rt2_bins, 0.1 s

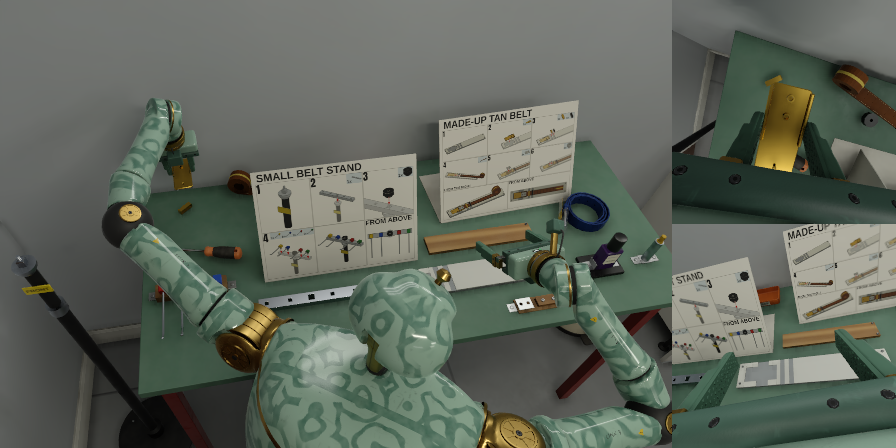R 511 -139 294, 64 58 -50, 66 -75 -2, 110. L 445 668 217, 16 13 -98, 64 -77 0, 46. Base. Camera -253 -62 1188, 57 24 -79, 42 -91 3

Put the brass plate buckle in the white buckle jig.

0 128 128 128 128 128 128 0 116 125 134 128 128 100 173 128 128 128
